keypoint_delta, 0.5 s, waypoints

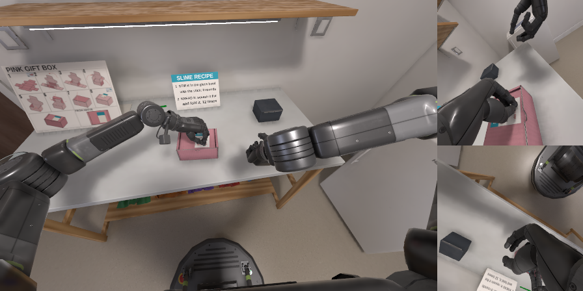R 140 359 325, -4 27 96, 1 96 -27, 15, tips 15 32 124, 24 62 125, 6 63 126, -10 40 66, -22 39 60. L -64 447 392, 20 98 7, -92 21 -33, 0, tips 15 -45 122, 24 -50 126, 5 -48 124, -10 -43 56, -22 -42 51. Base. Head -4 45. Camera 1333, 0 77 64, 100 -1 0

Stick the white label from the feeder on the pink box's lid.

R500500499500504500500495502t500500500i500499500m500500500r500500500l500500500 L500507500500500499500500499t502488495i497508496m500505497r500500500l500500500 B500499500 E505502
